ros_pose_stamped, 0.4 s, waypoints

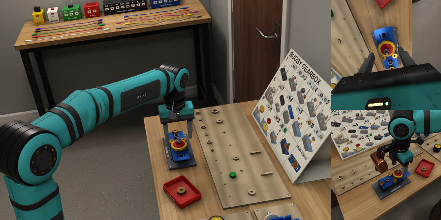R 630 -139 105, 0 0 -100, -48 88 0, 66. Camera -427 -597 928, 77 36 -53, 37 -93 -10
pose: {position: {x: 0.6298, y: -0.1385, z: 0.1049}, orientation: {x: -0.247, y: 0.969, z: 0.001, w: 0.001}}
gripper: {position: 0.0662}

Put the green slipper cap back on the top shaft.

pose: {position: {x: 0.6120, y: -0.2163, z: 0.1087}, orientation: {x: -0.247, y: 0.969, z: 0.001, w: 0.000}}
gripper: {position: 0.0362}
